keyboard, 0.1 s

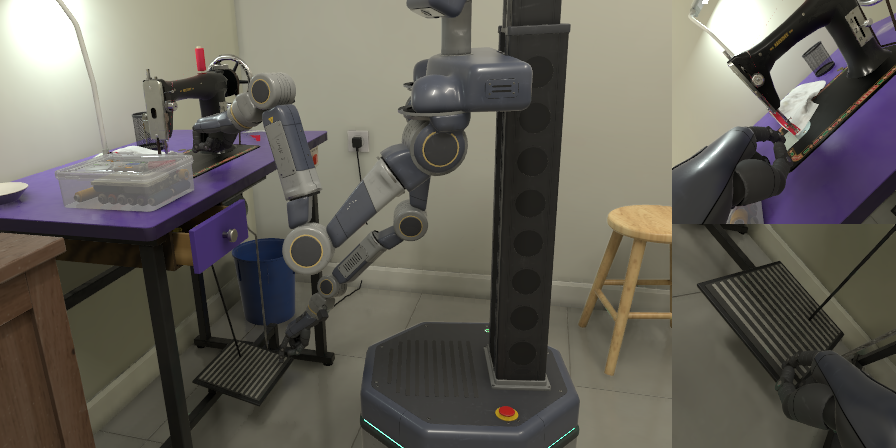R -148 928 1560, 6 100 -1, -100 6 2, 0, tips 33 78 95, 28 107 122, 5 40 64, -10 38 58, -22 38 54. L -272 268 1241, -32 93 18, 80 36 -48, 0, tips 33 -78 95, 29 -110 122, 5 -40 64, -10 -37 59, -22 -37 54. Base. Camera 1067, -2 32 95, 100 5 0

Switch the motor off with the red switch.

R> a1 r10 index 0 1 0
